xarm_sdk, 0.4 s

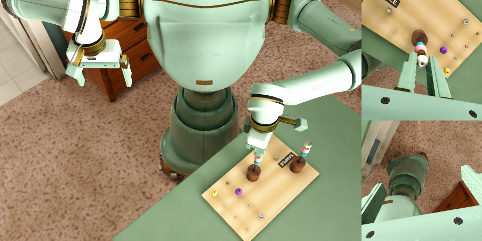R 407 -245 350, 0 0 -100, 0 -100 0, 110. L 497 157 180, 7 7 -100, 92 -39 4, 16. Camera 945 10 1020, -53 -7 -84, -6 100 -5
right.set_servo_cartesian([407.2, -245.0, 350.1, -180.0, 0.1, 0.0])
right.set_gripper_position(850)
left.set_servo_cartesian([497.3, 156.7, 180.4, 178.0, -5.3, 67.1])
left.set_gripper_position(124)

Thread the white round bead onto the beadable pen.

right.set_servo_cartesian([407.0, -244.5, 350.3, -180.0, 0.1, 0.0])
left.set_servo_cartesian([497.6, 156.3, 166.2, 178.0, -5.2, 67.1])
left.set_gripper_position(1)
